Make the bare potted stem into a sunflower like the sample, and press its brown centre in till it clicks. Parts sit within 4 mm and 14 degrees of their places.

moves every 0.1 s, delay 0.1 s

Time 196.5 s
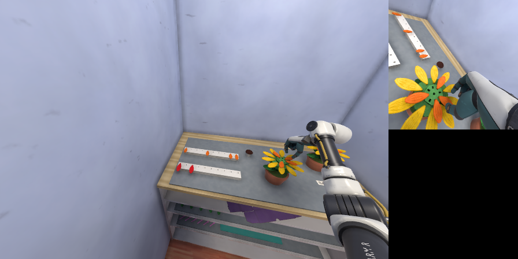C532 R629619379501600500476500597014t515526624i515568625m506543574r490541565l478540558e601590288 E490531

R435500513501485496500
R429504513501484496500
R425507513502484496500
R426508511502484496500
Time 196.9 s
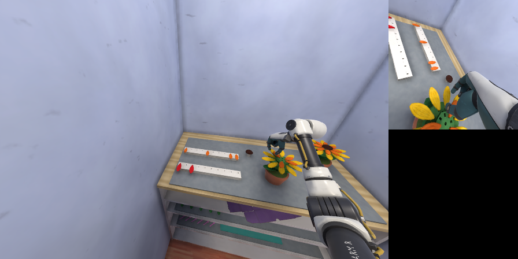C532 R610618384505600502461500592014t515526624i515568625m506543574r490540566l479539559e592597291 E490531

R425510510502484496500
R425510509503483496500
R426511509503484496500
R426513508503484496500
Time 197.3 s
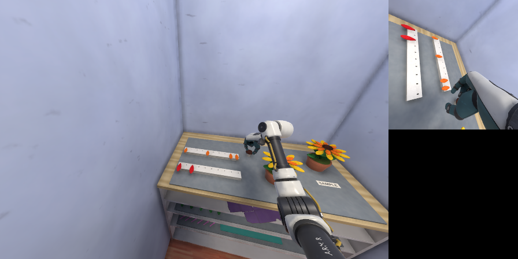C532 R578623389510599507440501580014t515526624i515568625m506543574r490540566l479539559e576605296 E490531

R426513507503484497500
R427514506504484497500
R426515505504484497500
R427516504504485497500
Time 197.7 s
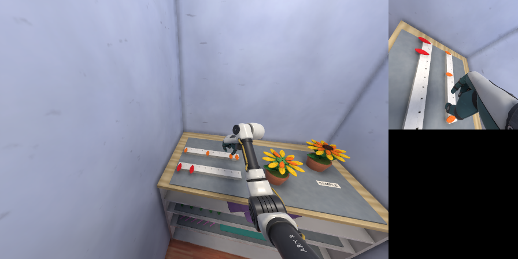C532 R553628392513598512426501567014t515526624i515568625m506543574r490540566l479539559e556610300 E490531

R426517503504484498500
R428517503505485498500
R428517502505485498500
R432517501505486499500
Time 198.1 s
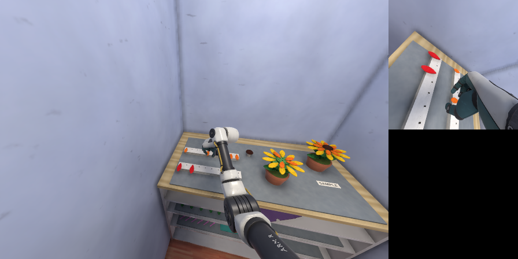C532 R521636395512597522412501547014t515526624i515568625m506543574r490540566l479539559e537610300 E490531

R437516499504486499500
R446515499504488499500
R453512499503490499500
R461511498503492500500
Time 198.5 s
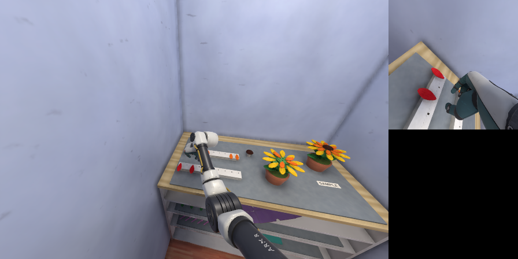C532 R497643396510595529405500530014t515526624i515568625m506543574r490540566l479539559e523606300 E490531

R469508498503494500500
R478507497502496500500
R485504498501497500500
R491502498
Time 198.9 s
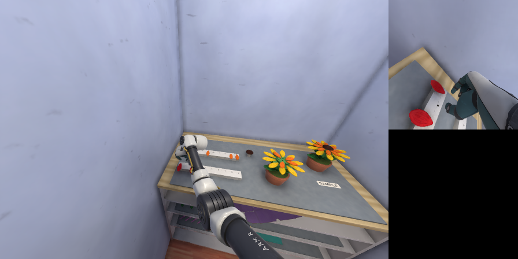C532 R484647396507594533402500522014t515526624i515568625m506543574r490540566l479539559e517603300 E490531

hold
hold
hold
hold
hold
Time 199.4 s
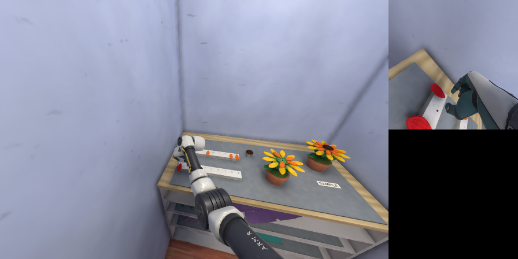C532 R482648396507594533402500521014t515526624i515568625m506543574r490540566l479539559e516602300 E490531

R500498499
hold
R500499499
R500499499
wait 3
B505498500
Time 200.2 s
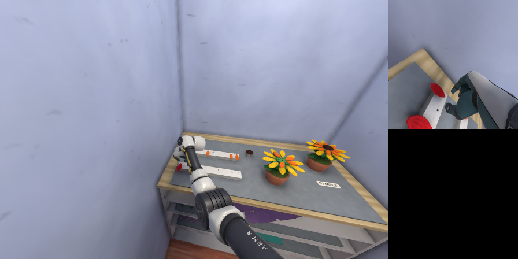C532 R482648396507594533402500521014t515526624i515568625m506543574r490540566l479539559e516602300 E490531

B513495501
B524491501
B532488501
B538486501
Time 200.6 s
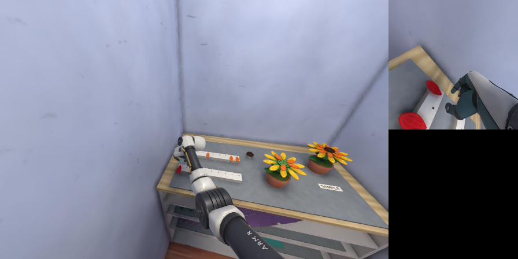C532 R482648397507594533402500521014t515526624i515568625m506543574r490540566l479539559e516602301 E490531

B541485502
B542485502
B539486502
B534488501
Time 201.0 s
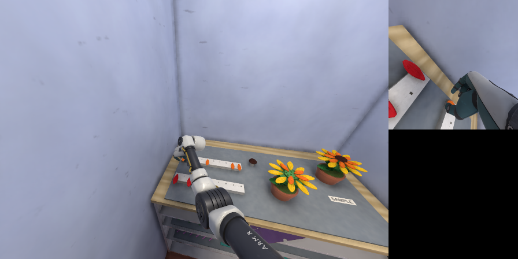C532 R482649396507594533402500521014t515526624i515568625m506543574r490540566l479539559e516602297 E490531

B526490501
B518493501
hold
hold
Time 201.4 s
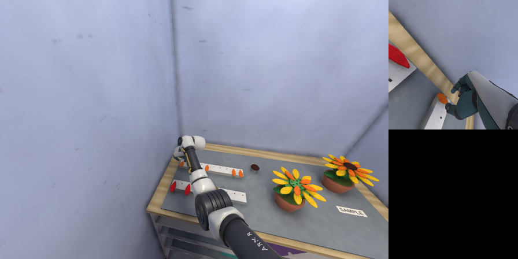C532 R482649395507594533402500521014t515526624i515568625m506543574r490540566l479539559e516603297 E490531

hold
hold
hold
hold
